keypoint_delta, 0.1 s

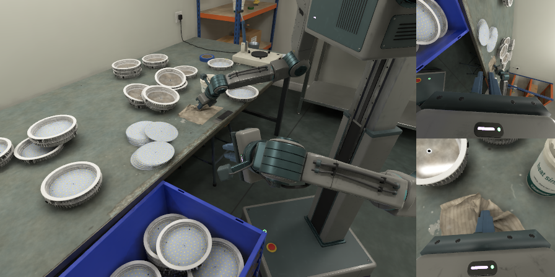R -45 640 1149, -44 79 43, 70 0 72, 0. L 51 409 503, -39 51 77, -20 -86 47, 12. Camera 1412, 0 59 81, 100 1 0

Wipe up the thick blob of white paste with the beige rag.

R501475490499500498499500499 L500500500501500501501500501
